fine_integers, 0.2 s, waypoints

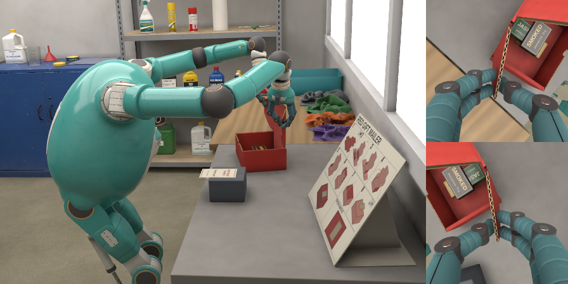R 579 -142 990, 10 34 -93, 89 -46 -7, 0, tips 0 -7 145, 12 6 146, -12 7 146. L 576 164 987, 9 -35 -93, -86 -49 11, 0, tips 0 6 144, 12 -7 146, -12 -10 146. Base. Camera 240 -1799 1463, 6 95 -30, 100 -7 -4
57929,-14235,98981,-24609,-14798,-3928,0,0,-704,14460,1152,573,14621,-1151,737,14645,57631,16400,98741,24771,-14029,3689,0,0,554,14448,1152,-715,14555,-1152,-984,14607,0,0,0

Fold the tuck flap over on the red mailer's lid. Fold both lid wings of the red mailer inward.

57004,-13636,98887,-25617,-11706,-3425,58,0,2139,12615,1151,-1636,13284,-1152,-1859,13149,56819,15665,98654,25567,-11066,3151,0,0,-2200,12584,1151,1385,13439,-1152,1483,13279,-5,-21,-1
